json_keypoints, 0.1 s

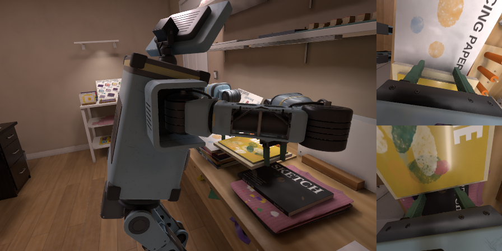R 416 -193 125, 0 -6 -100, 100 8 0, 69. L 393 106 124, -1 5 -100, 100 8 -1, 70. Base. Camera -126 -795 535, 30 90 -31, 94 -34 -7
{"right": {"points": [416.0, -186.3, 245.1, 371.9, -196.4, 125.3, 461.0, -189.4, 125.2]}, "left": {"points": [393.8, 100.2, 243.4, 437.8, 109.2, 123.3, 347.6, 102.2, 123.8]}, "base": [0.0, 0.0, 0.000]}

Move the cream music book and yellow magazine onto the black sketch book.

{"right": {"points": [416.1, -230.8, 241.2, 370.4, -236.6, 121.6, 460.1, -230.3, 120.9]}, "left": {"points": [395.2, 43.9, 240.6, 440.9, 46.8, 120.8, 350.6, 42.1, 120.4]}, "base": [0.0, 0.1, 0.000]}
